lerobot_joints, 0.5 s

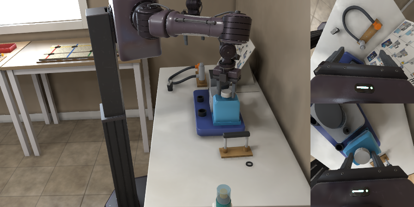R joints 89 41 -110 113 -72 -8 116, 399 -150 184, 0 0 -100, 70 -71 0, 56. L joints 126 71 -136 110 -75 6 -124, 422 372 269, 1 0 -100, 94 34 1, 110. Torso joints 869. Base. Camera -118 -1350 872, 14 86 -49, 98 -20 -8
{"right_j1.pos": 89.4, "right_j2.pos": 41.0, "right_j3.pos": -109.5, "right_j4.pos": 113.0, "right_j5.pos": -71.7, "right_j6.pos": -8.2, "right_j7.pos": 116.3, "right_grip.pos": 51, "left_j1.pos": 126.2, "left_j2.pos": 70.5, "left_j3.pos": -136.4, "left_j4.pos": 110.2, "left_j5.pos": -74.6, "left_j6.pos": 6.3, "left_j7.pos": -124.2, "left_grip.pos": 100, "t1.pos": 868.6, "forward.pos": 0.0, "left.pos": 0.0, "turn_left.pos": 0.0}

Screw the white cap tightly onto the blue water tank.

{"right_j1.pos": 93.1, "right_j2.pos": 39.7, "right_j3.pos": -114.1, "right_j4.pos": 113.3, "right_j5.pos": -68.7, "right_j6.pos": -6.5, "right_j7.pos": 78.9, "right_grip.pos": 51, "left_j1.pos": 126.1, "left_j2.pos": 70.5, "left_j3.pos": -136.5, "left_j4.pos": 110.2, "left_j5.pos": -74.4, "left_j6.pos": 6.3, "left_j7.pos": -124.2, "left_grip.pos": 100, "t1.pos": 869.4, "forward.pos": -0.1, "left.pos": 0.3, "turn_left.pos": 0.0}
